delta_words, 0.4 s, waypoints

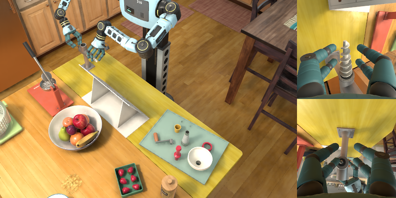R -481 1231 1489, 46 71 -54, 70 9 71, 30, tips 19 -23 131, 19 23 131, -19 23 131, -19 -23 131. L -339 1215 1334, -36 87 -34, -62 -49 -61, 42, tips 18 29 131, 19 -29 131, -19 -29 131, -19 29 131. Base. Camera 1360, 1 77 63, 100 -1 0

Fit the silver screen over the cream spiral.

R left 7 up 1 away 7 tipaway 0 open 1t500500500i500500500m500500500r500500500 L right 5 up 13 away 4 open 11t500505500i500494500m500495500r500505500
